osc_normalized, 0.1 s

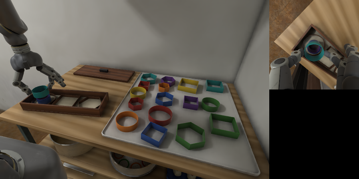R 498 315 91, 2 -2 -100, 68 -73 3, 64, tips 0 -45 176, 30 104 172, 0 43 178, -30 103 172. Base. Camera 15 -272 458, 82 21 -53, 24 -97 -2

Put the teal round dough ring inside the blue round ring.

[-0.001, -0.001, -0.022, 0.000, 0.000, 0.000, 0.35, 0.000, 0.000, 0.000, 0.000, 0.000, 0.000, 0.000, 0.000, 0.000, 0.000, 0.000, 0.000, 0.000, 0.000, 0.000]
